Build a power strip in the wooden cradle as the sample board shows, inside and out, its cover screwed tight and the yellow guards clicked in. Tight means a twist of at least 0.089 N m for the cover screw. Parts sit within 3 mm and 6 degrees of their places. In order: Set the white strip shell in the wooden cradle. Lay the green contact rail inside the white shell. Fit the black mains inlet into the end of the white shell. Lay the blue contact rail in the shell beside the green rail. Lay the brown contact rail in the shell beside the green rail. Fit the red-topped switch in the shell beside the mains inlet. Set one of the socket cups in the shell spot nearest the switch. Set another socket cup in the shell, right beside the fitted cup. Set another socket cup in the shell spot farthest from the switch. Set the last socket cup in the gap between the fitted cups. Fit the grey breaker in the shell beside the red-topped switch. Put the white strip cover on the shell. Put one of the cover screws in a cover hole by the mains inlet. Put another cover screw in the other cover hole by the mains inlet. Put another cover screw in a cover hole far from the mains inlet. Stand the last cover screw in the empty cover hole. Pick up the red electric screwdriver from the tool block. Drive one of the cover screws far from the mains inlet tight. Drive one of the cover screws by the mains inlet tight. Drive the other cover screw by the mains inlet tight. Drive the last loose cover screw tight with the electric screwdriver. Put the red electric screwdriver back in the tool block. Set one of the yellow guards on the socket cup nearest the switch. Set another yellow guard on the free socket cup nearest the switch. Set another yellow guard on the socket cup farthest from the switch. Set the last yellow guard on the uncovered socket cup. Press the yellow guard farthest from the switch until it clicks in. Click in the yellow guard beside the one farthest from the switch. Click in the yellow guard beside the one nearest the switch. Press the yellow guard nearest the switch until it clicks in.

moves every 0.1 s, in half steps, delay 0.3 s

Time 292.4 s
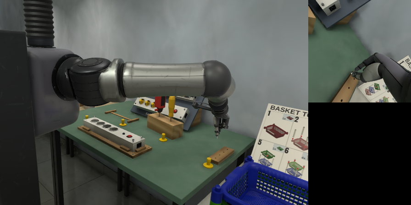C515 R569586471500600500559500581000t512530605i513548606m505537560r491535553e535518384

R350498540500468500500e499496530
R353498539500466500500e499496537
R353500539500466500500
R353498539500466500500
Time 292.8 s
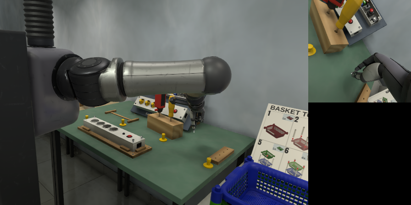C515 R544584477501600500544500590000t512530605i513548606m505537560r491535553e535516384

R353498539500464500500
R353498539500464500500
R353500539500464500500
R353500539501464503500e475494583
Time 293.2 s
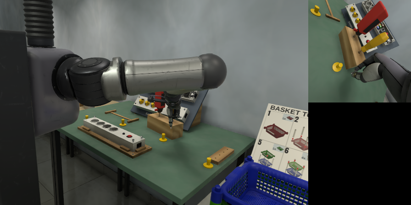C515 R523584483501600500528499596000t512530605i513548606m505537560r491535553e534515391

R353500539501464503500e473502584
R354498537500466500500
R354498537500466500500
R353498539500466500500
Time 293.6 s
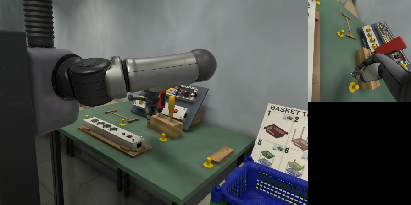C515 R495584491501600501504499600000t512530605i513548606m505537560r491535553e531513405

R351500538502466501500
R350498540502468501500
R351498538502468501500e422508590
R350500540500470500500e415510585
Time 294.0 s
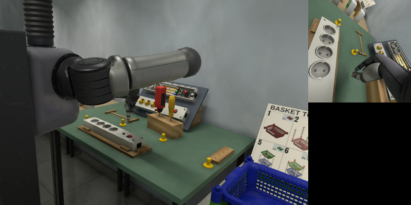C515 R471584497501600500485500599000t512530605i513548606m505537560r491535553e524512420

R351502538500470500500e409516579
R354504537502472501500e406518571
R363510535502476501500e406518561
R391514527502482501500e419520547
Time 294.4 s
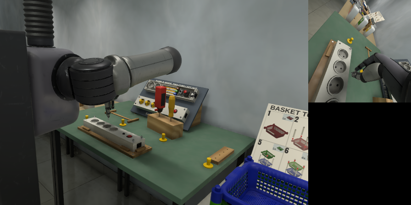C515 R446584504501600501467500594000t512530605i513548606m505537560r491535553e511513436

R424520518502488501500e442522531
R458514510
R480508504
hold
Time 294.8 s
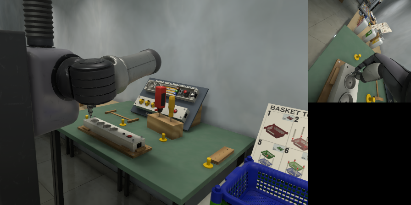C515 R425586509501600501455499589000t512530605i513548606m505537560r491535553e495516447

R498500499
hold
hold
hold
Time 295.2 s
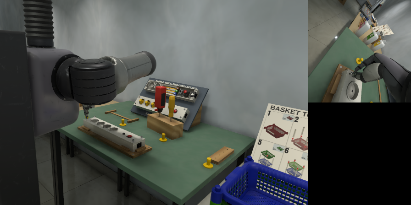C515 R421587510500600502453498588000t512530605i513548606m505537560r491535553e491518449

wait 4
R501500498
hold
hold
hold
R497500497497500492500
R494502495495500487500
R494502495497500488500
hold
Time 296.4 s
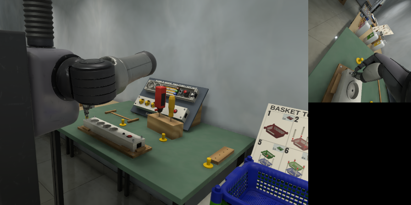C515 R422588510500600502453498588000t512530605i513548606m505537560r491535553e491518449

R498502499
hold
R498504499
hold
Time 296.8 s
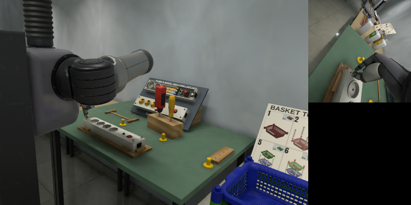C515 R421588510506600500453503588000t512530605i513548606m505537560r491535553e489516450

R498502499
R500502500
hold
hold
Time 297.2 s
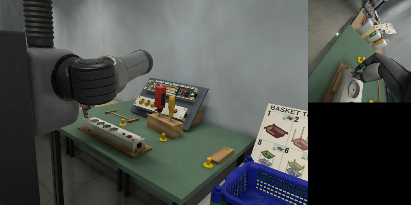C515 R421589510506600500453503588000t512530605i513548606m505537560r491535553e488517450

hold
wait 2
R501500498
R501502498
R501506498
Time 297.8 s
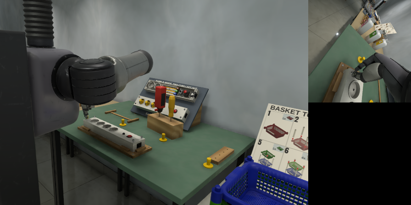C515 R421589510506600500453503588000t512530605i513548606m505537560r491535553e488517450

R501506498
R501506498
R501506498
hold
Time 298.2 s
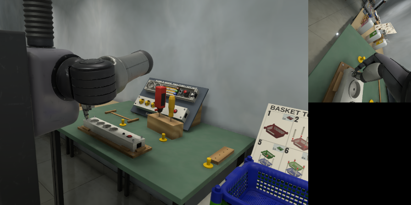C515 R422590510506600500453503588000t512530605i513548606m505537560r491535553e488517450

R500504500
R498502499499500502500
R499502497500500504500
R499500497501500507500
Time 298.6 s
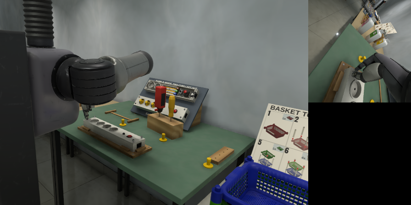C515 R422591510506600500453503588000t512530605i513548606m505537560r491535553e488518450

R501500498502500510500t501502499i500498499
Rt500501500i500499500
Rt500499500i500501500
Rt500497500i500502500
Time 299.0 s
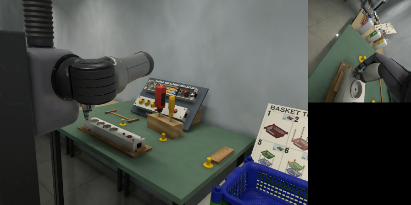C515 R422591509503600500453501588000t512530605i513548606m505537560r491535553e489518450

Rt500496500i500504500
Rt500495500i499505500
Rt500495500i499507500m500500501r500500501
Ri499504500
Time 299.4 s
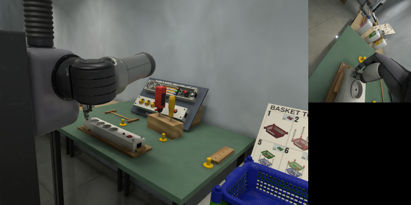C515 R422591510501600501453500588002t512529605i513549606m505537560r491535553e491519450

Rm500500502r500499502
hold
Ri500500499
hold
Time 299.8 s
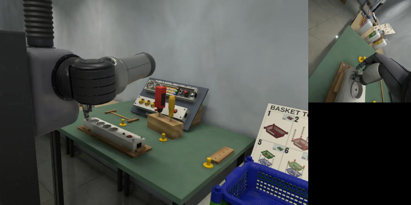C515 R422591510501600501453500588010t512523605i512555606m505537561r491534555e491519450

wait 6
R500478500494496508500
R504458502491492516500e525494489
R509450504486488522500
R514460504484488526500
R510476502489490519500
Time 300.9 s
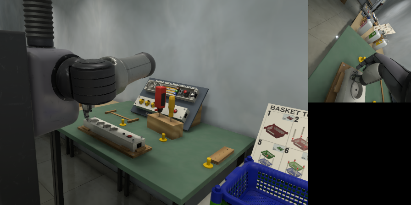C515 R422591509500600500452500588010t512523605i513555605m505537562r491534555e491519449

hold
R500496500498498504500
hold
R498498499
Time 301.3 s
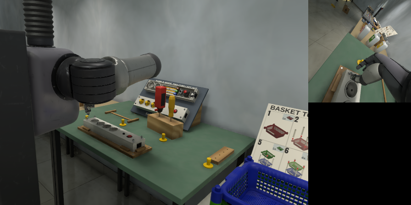C515 R423584510488599492447501585010t512523605i513555605m505537562r491534555e496519447

hold
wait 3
R496518500
R495534502499502502500t500505500i500497500
R495544502t500506500i500496500
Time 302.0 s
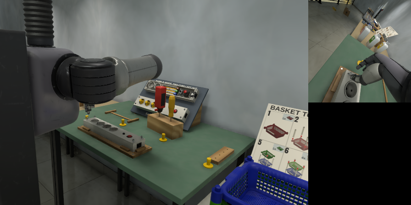C515 R423583510486599491446500584010t512523605i513555605m505537562r491534555e497520447

R497540501
R498526499t500505500i500496500
Rt500505500i500496500
Rt500505500i500496500
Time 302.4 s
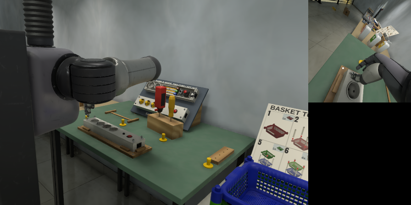C515 R423588510485598490447500585006t512526605i513553605m505537562r491534555e495522448

Rt500501500i500498500
R498500499t500502499i500498499r500500499
Rm500499499
Rm500499498r500501498
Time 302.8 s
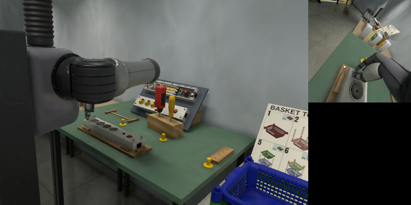C515 R423591510485598490447500585000t512531605i513550606m505537562r491534555e495524448

hold
hold
R496498498507500490500
R493498497514500478500e481476509
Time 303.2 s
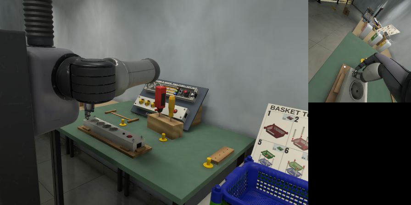C515 R423591510485598490447500585000t512531605i513549605m506536561r491534554e495524448

R489496495518500471500e474466510
R489494495520500470500
R489492495517500473500
R491492496515500476500
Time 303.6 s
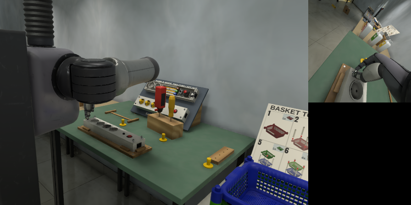C515 R422591510490599493447500585000t512531605i513549605m506536560r491535553e494522449

R495490496509500484500
R497488497506500492500
R499486497
R498488499
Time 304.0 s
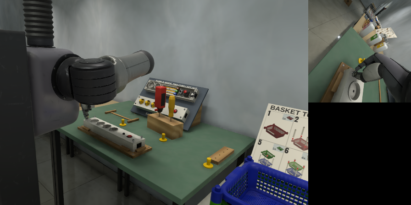C515 R421590510506600504447500585000t512531605i513549605m506536560r491535553e489517450

hold
R500494500
hold
hold
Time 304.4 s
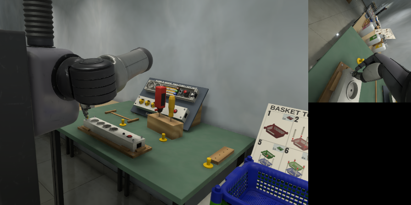C515 R421588510510599506447500585000t512531605i513549605m506536560r491535553e488515450

hold
hold
R498500499
hold
hold
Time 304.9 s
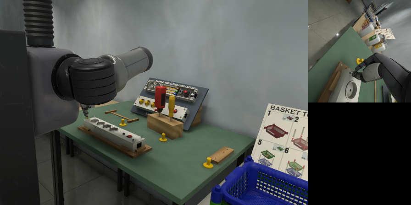C515 R421588510510599506447500585000t512531605i513549605m506536560r491535553e488514450

hold
R500500496507500499500
R499502493512500499500
R501504494512500499500
hold
R499504497t501503499
R498504499
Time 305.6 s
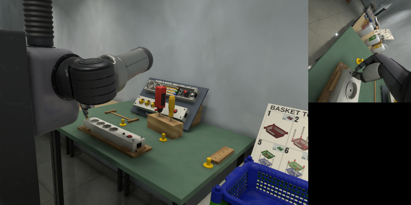C515 R421588510510599509447498585000t512531605i513549605m506536560r491535553e488514450

hold
R498502499
hold
hold
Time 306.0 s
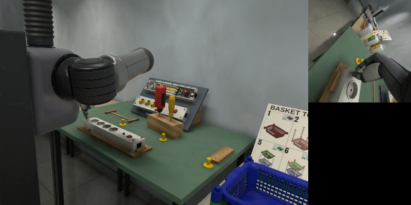C515 R421589509510599512447495585000t513531604i513549605m506536560r491535553e489515450

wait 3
R500502500
R501504498
R501506498
R501506498
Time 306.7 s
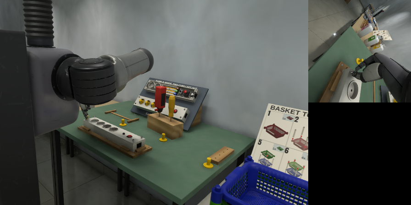C515 R421589509510599512447495585000t513531604i513550605m506536560r491535553e489515450

R500506500
R500504500
R498504499
hold
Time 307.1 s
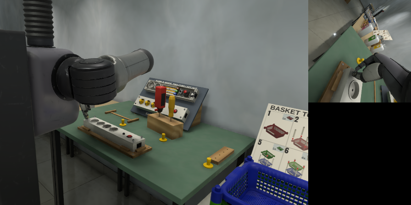C515 R422590509510599512447496585000t513531604i513550605m506536560r491535553e489516450

R498502499499500502500
hold
R500500500498500504500
R500498500500500504500t500501500
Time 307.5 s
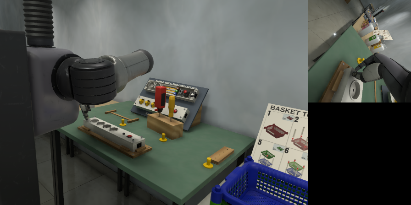C515 R421591509510599512447495585000t513531604i513550605m506536560r491535553e489517450

Ri500499500
Rt500499500i500501500
Rt500498500i500503500
Rt500497500i499504500
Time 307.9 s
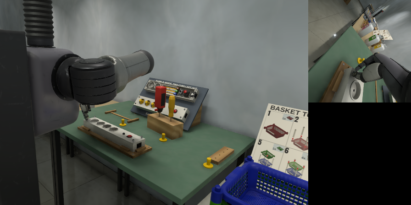C515 R422591509508599511447495585000t513531605i513549605m506536560r491535553e489517450

Rt500496500i499505500
Rt500495500m500500501r500500501
Ri500502500m500500502
Rr500499502
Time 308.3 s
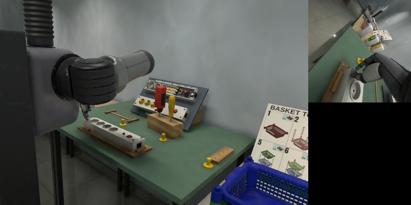C515 R421591509508599511447494585003t513528605i513552605m506536560r491535553e490517450

hold
hold
hold
hold
hold
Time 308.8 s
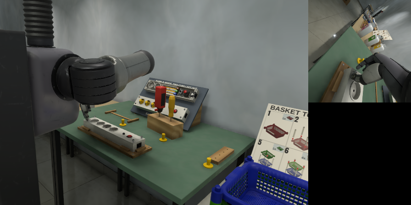C515 R421591509508599511447494585009t512524605i513555605m506536562r491534555e490517450

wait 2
R503470499
R509440500t500496500i500504500
R525406503500506500500t500488500i500512500e525438478
R545388507497514501500t500481500i500519500e533434471
R568388511497528501500e538434465
R584400514497540503500e542444462
R596420515497548503500e539456463
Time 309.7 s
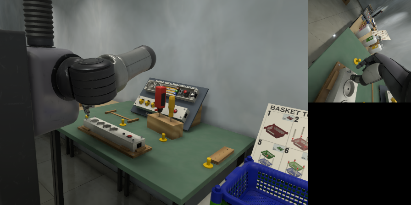C515 R423585509508599511447494585012t512522605i513557605m506536562r491534555e491512448

R604434517496554505500e538466465
R610448519496556505500t500499500e535472466
R612456520498558504500e528478471
R612462520498560504500e525482474
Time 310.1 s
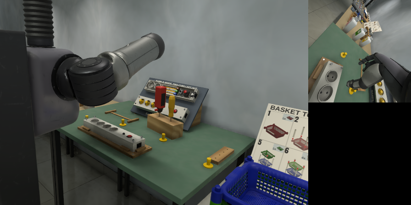C515 R436566512508599508466495594038t512505605i513574605m506536562r491534555e498502442

R613462518498560504500e522486477
R613464518498560505500
R613464518498560504500
R613462518500560504500
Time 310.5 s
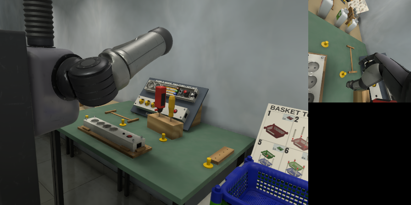C515 R455558515508600504498496600039t512504605i513574605m506536562r491534555e504498437

R613462518500560504500
R614462519500560504500e505498494
R614464519500558504500e503504499
R617466518500554504500e501506503
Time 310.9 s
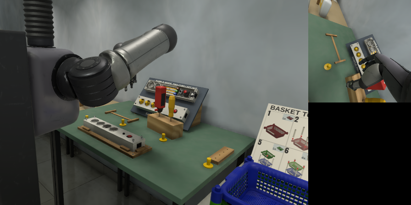C515 R472553518505600500529498596039t512504605i513574605m506536562r491534555e506496434

R617470518503550503500e499508506
R601480515501540503500
R578490511502530501500
R548498506
